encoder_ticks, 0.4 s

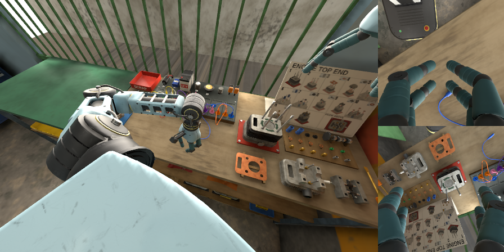R joints 126 -11 -127 24 -37 107 121, 548 -25 1230, 0 0 -100, 0 100 0, 112, tips 19 -66 131, 19 66 131, -19 66 131, -19 -66 131. L joints 27 67 -44 137 -110 99 144, 302 236 892, -11 1 -99, 11 99 0, 15, tips 19 16 131, 19 -16 131, -19 -16 131, -19 16 131. Torso joints 712. Base. Head 43 54. Camera 108 51 1402, 43 40 -81, 68 -74 0
3481,1917,608,2317,1622,3267,3429,112,19,-66,131,19,66,131,-19,66,131,-19,-66,131,2359,2811,1544,3602,801,3169,3682,15,19,16,131,19,-16,131,-19,-16,131,-19,16,131,712,0,0,2048,2533,2659

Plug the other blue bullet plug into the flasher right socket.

3480,1917,607,2315,1621,3268,3428,112,19,-66,131,19,66,131,-19,66,131,-19,-66,131,2390,2826,1521,3536,764,3120,3266,15,19,16,131,19,-16,131,-19,-16,131,-19,16,131,712,0,0,2048,2533,2659
